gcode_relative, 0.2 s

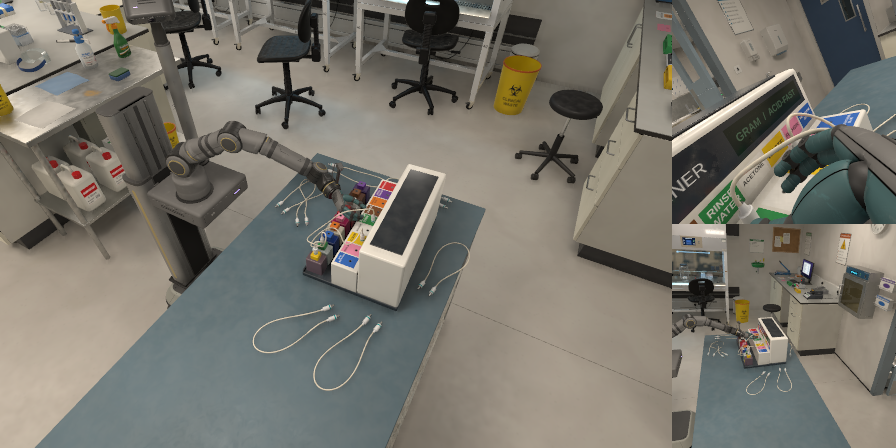R 759 97 1018, 92 26 -31, 27 -96 0, 35, tips 13 17 104, 19 67 104, 5 62 105. Base. Camera 1159 -793 1977, -34 60 -72, 88 48 -1

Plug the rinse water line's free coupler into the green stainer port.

G91 G1 X-3.7 Y-0.5 Z1.6 A0.0 B0.0 C0.0 S33.3
M100 (index) 0.5 -2.6 0.7
